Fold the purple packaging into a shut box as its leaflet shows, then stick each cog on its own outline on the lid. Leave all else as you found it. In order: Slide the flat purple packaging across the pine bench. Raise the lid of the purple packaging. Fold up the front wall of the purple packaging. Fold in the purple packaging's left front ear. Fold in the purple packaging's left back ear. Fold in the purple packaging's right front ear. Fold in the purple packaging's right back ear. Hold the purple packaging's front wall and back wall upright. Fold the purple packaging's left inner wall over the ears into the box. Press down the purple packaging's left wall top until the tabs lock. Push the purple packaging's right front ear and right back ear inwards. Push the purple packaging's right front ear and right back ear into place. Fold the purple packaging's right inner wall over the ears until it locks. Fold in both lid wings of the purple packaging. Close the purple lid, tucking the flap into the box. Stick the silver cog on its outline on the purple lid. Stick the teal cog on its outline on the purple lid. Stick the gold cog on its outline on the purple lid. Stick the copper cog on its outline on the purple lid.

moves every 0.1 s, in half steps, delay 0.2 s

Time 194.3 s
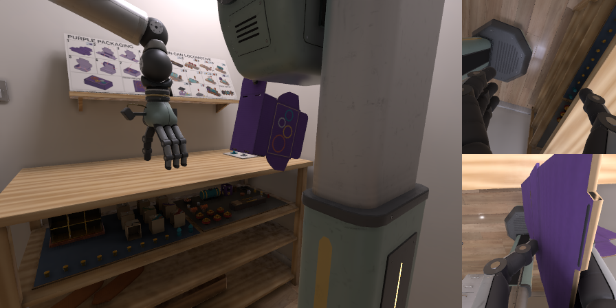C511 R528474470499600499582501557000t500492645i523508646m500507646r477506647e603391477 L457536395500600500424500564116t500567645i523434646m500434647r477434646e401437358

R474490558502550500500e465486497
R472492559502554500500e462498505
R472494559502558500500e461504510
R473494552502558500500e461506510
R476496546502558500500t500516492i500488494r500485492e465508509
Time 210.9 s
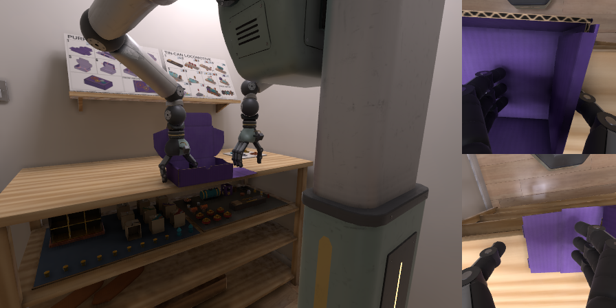C511 R524557489500600499415500448096t500443645i523556646m500556647r477555647e585444496 L454566458502600502414502449089t500554645i523447647m500447647r477447647e423455401

Lr500500501
hold
R500500514502500502500t500496500i500503501m500504500r500504500
R500500542509500505500t500493500i500507501m500507500r500508500
R490500558511500507500t500490500i500509500m500509500r500510500 Li500501500
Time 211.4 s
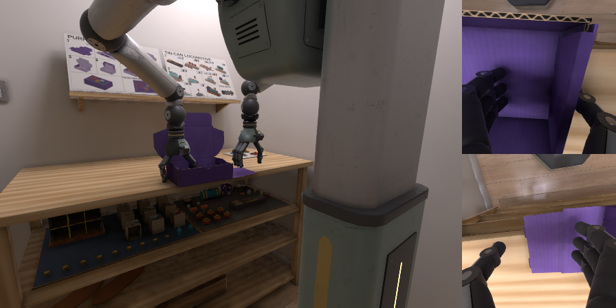C511 R524557489500600500415500448096t500443645i523556646m500556647r477555647e585444496 L454566458502600502414502450090t500554645i523447647m500447647r477447647e423455401

R473500554511500507500
R461500536511500507500
R456500514509500505500 Lm500501500
R455500494 Lr500499500
R455500480e455502498
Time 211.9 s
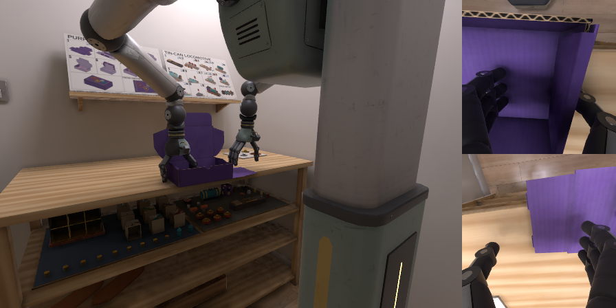C511 R520557502495600508414500448115t500433645i523565647m500565647r477566647e585444496 L454566458502600502414502449090t500554645i523447647m500447647r477447647e423455401

R454500474e451498497
R456498474
R458498474
R460500473
R464500477r500503499
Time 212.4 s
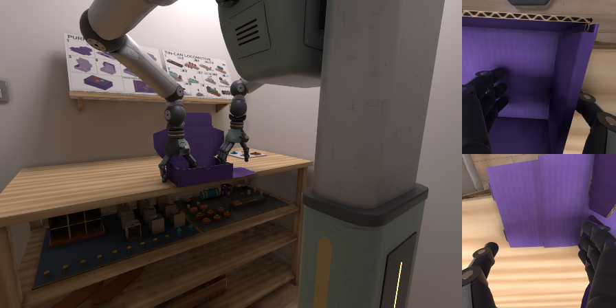C511 R507558497494599510414500448116t500432645i523565646m500565647r477565647e573445496 L454566458502600502414502450090t500554645i523447647m500447647r477447647e423455401

R471498482
R478498489r500504498
R483500492 Lm500502500
R489500495
hold
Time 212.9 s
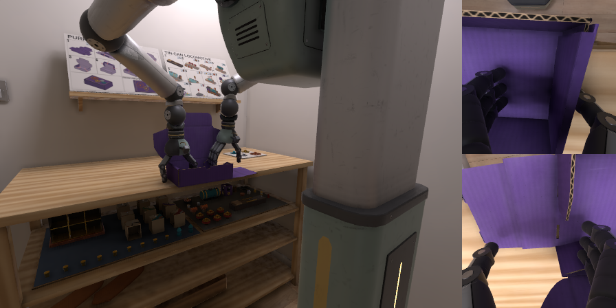C511 R498557492494599510414500448116t500432645i523565646m500565647r477565647e565447494 L454566458502600502414502449090t500554645i523447647m500447647r477447647e423455401

R507498503
R524498513
R539500521r500501500
R546500526r500500501
R551498529r500499501e541492506
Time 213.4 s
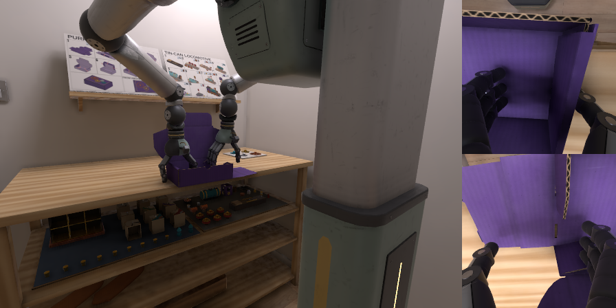C511 R499557493494599510415500448116t500432645i523566646m500565647r477568646e566447495 L454566458502600502414503449090t500554645i523447646m500447646r477447646e423455401

R555496531e545488506
R561494530r500498501e551486505
R565494529496500499500e557490504
R571492516488504504500r500499500
R587496500482510513500
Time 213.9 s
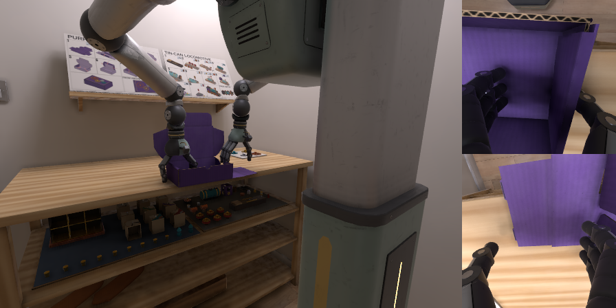C511 R514557501494599510414500448116t500432645i523566646m500565647r477567647e579444496 L454566458502600502414502449090t500554645i523447646m500447646r477447646e423455401

R594498483477516519500
R596498468473518524500 Lm500502501
R587504459475518526500
R580512452482516527500
R574518449488516526500
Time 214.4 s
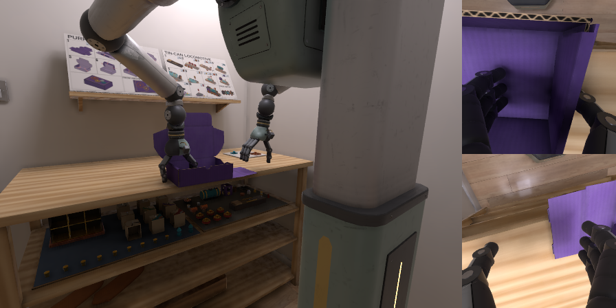C511 R537556500481598494411480459116t500432645i523566646m500566647r477566647e612445492 L454566458502600502414502449089t500554645i523447646m500447646r477447646e423455401

R566520452491516525500 L497512494
R548516465495512519500
R522506483
R501500496500500502500 Lr500499501
hold
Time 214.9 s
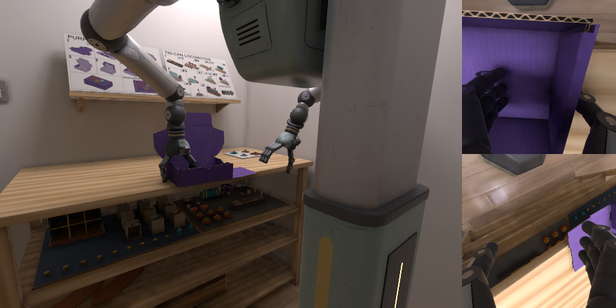C511 R555561488458590487414456475116t500432645i523566646m500566647r477566647e641450474 L454566458502600502414502449089t500554645i523447647m500447647r477447647e423455401

hold
Lr500499500
R502502498498500502500 Lm500501500
R505524495497504507500
R511546490498508512500
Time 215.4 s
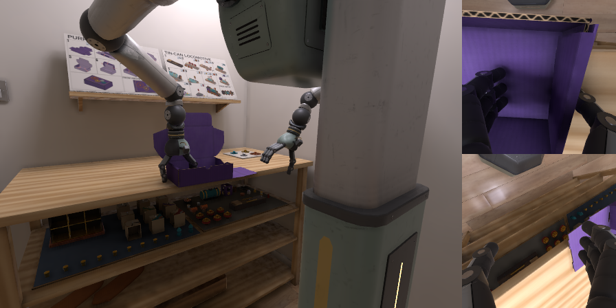C511 R556561487457589487414455475116t500432645i523566646m500566647r477566647e642450474 L454566458502600502414503449090t500554645i523447647m500447647r477447647e423455401

R514556488496508517500
R513558490496506517500
R500556498496498515500
R489552508497492510500e463536523
R476544516499486508500 Lm500501501
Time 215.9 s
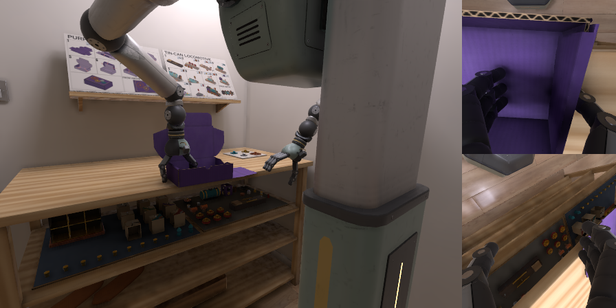C511 R558572485446583487419445481116t500432645i523566646m500566647r477566647e641454474 L454566458502600502414502449090t500554645i523447646m500447646r477447646e423455401

R468538517499482506500
R461522512500484502500 Lr500499501
R458510502500490500500
R461502495500494500500
R466496491500494500500
